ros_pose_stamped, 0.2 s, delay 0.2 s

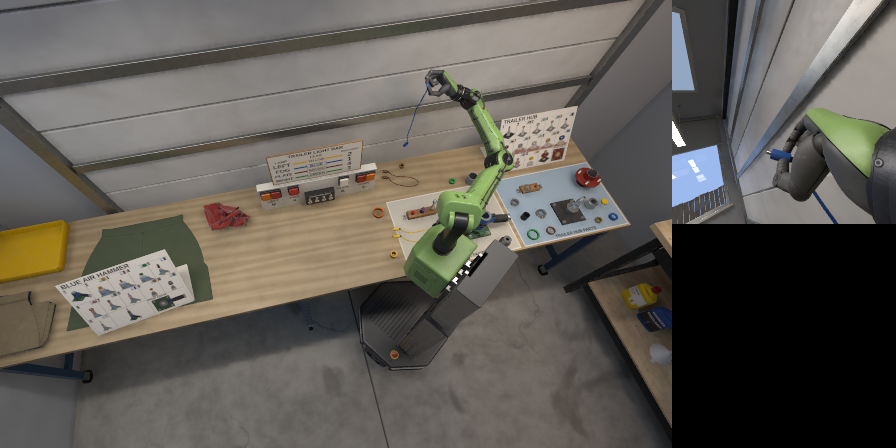R 489 -458 613, 45 89 -2, 67 -32 67, 3, tips 18 34 106, 18 58 108, 7 45 62, -10 44 55. Base. Camera -13 606 1600, 31 -34 -89, -74 -68 0
pose: {position: {x: 0.4892, y: -0.4585, z: 0.6127}, orientation: {x: -0.433, y: -0.567, z: -0.688, w: 0.132}}
gripper: {position: 0.0026}
thumb: {thumb_x: 0.0184, thumb_y: 0.0338, thumb_z: 0.1061}
index: {index_x: 0.0183, index_y: 0.0576, index_z: 0.1083}
middle: {middle_x: 0.0067, middle_y: 0.0451, middle_z: 0.0620}
ring: {ring_x: -0.0101, ring_y: 0.0439, ring_z: 0.0550}
base: {forward: 0.0000, left: 0.0000, turn_left: 0.000}

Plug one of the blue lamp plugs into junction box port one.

pose: {position: {x: 0.4892, y: -0.4570, z: 0.6140}, orientation: {x: -0.433, y: -0.567, z: -0.688, w: 0.131}}
gripper: {position: 0.0000}
thumb: {thumb_x: 0.0186, thumb_y: 0.0409, thumb_z: 0.1020}
index: {index_x: 0.0197, index_y: 0.0492, index_z: 0.1040}
middle: {middle_x: 0.0066, middle_y: 0.0452, middle_z: 0.0619}
ring: {ring_x: -0.0101, ring_y: 0.0440, ring_z: 0.0549}
base: {forward: -0.0009, left: 0.0000, turn_left: 0.000}
